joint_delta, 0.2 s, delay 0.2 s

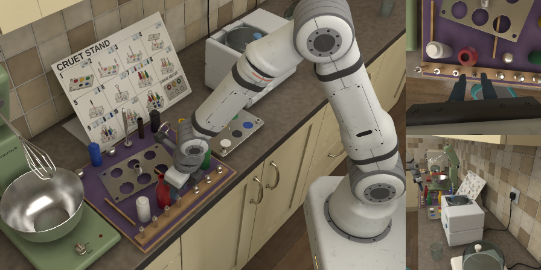R joints 6 23 126 -14 20 38, 511 -69 96, 18 -11 -98, -52 -86 0, 28. Torso joints 580. Base. Camera 449 650 1011, 0 -71 -70, -100 -1 1

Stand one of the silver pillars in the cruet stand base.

R501544503461460545500 B500500500
